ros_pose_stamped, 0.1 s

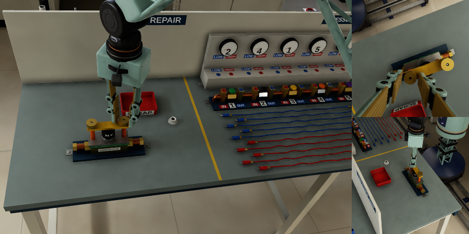R 702 488 150, 0 0 -100, 48 88 0, 41. Camera 5 567 876, 66 -23 -71, -21 -97 12
pose: {position: {x: 0.7020, y: 0.4880, z: 0.1499}, orientation: {x: 0.248, y: 0.969, z: 0.000, w: 0.001}}
gripper: {position: 0.0412}

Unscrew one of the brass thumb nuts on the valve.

pose: {position: {x: 0.7020, y: 0.4880, z: 0.1493}, orientation: {x: 0.421, y: 0.907, z: 0.000, w: 0.001}}
